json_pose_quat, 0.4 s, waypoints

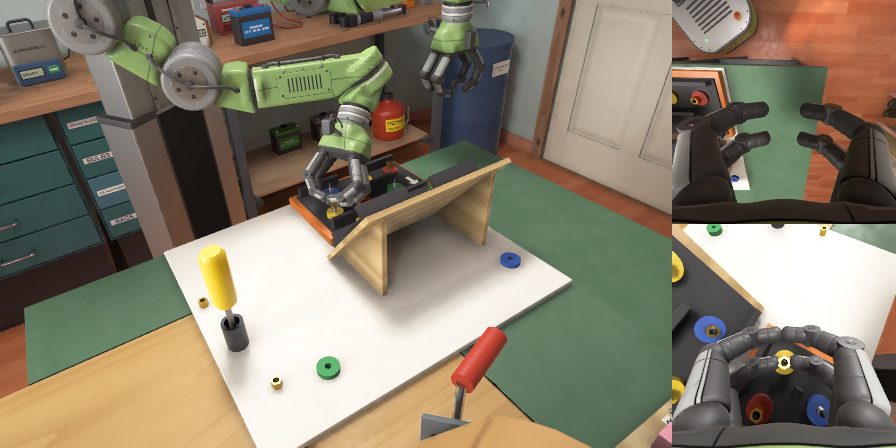R 403 -125 69, -1 -67 -74, -100 1 0, 0, tips 18 -8 130, 18 5 130, -18 13 131, -18 -13 131. L 507 243 156, 0 0 -100, 51 86 0, 30, tips 18 23 131, 18 -23 131, -18 -22 130, -18 23 131. Base. Camera 778 -715 529, -43 69 -59, 88 48 -7
{"right": {"position": [0.403, -0.125, 0.069], "rotation": [0.256, 0.658, -0.662, 0.251], "gripper": 0.000, "thumb": [0.018, -0.008, 0.130], "index": [0.018, 0.005, 0.130], "middle": [-0.018, 0.013, 0.131], "ring": [-0.018, -0.013, 0.131]}, "left": {"position": [0.507, 0.243, 0.156], "rotation": [0.000, 0.263, 0.965, -0.001], "gripper": 0.030, "thumb": [0.018, 0.023, 0.131], "index": [0.018, -0.023, 0.131], "middle": [-0.018, -0.022, 0.130], "ring": [-0.018, 0.023, 0.131]}, "base": [0.000, 0.000, 0.000]}

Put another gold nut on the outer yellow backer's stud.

{"right": {"position": [0.401, -0.126, 0.060], "rotation": [0.255, 0.654, -0.666, 0.251], "thumb": [0.018, -0.006, 0.130], "index": [0.018, 0.002, 0.129], "middle": [-0.018, 0.008, 0.129], "ring": [-0.018, -0.008, 0.129]}, "left": {"thumb": [0.018, 0.024, 0.130], "middle": [-0.018, -0.023, 0.131]}, "base": [0.000, -0.001, 0.000]}
